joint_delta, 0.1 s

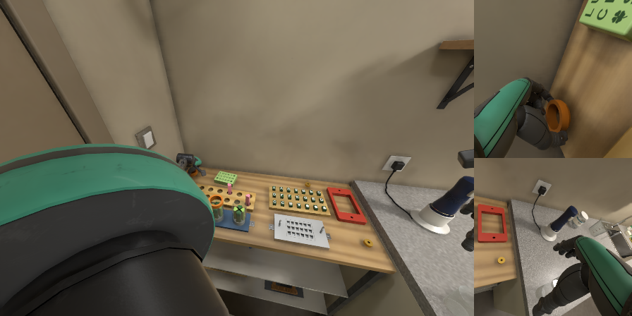R joints 83 36 -75 96 -126 81 -122, 562 -92 300, 0 0 -100, 100 0 0, 96, tips 15 -12 123, 21 106 124, 4 106 125, -13 107 122, -28 104 102. L joints 5 38 41 56 18 -42 -33, 310 793 21, -20 43 -88, -91 -42 0, 36, tips 15 -12 124, 15 -82 125, 6 -44 74, -10 -40 65, -21 -39 59. Torso joints 415. Base. Head 51 34. Camera 59 69 612, 52 64 -57, 78 -63 -1

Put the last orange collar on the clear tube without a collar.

R500500500500500500500500 L493501505520500483504484t501483498i501517498m500500497r500500497l501500497 B500500500 E500500
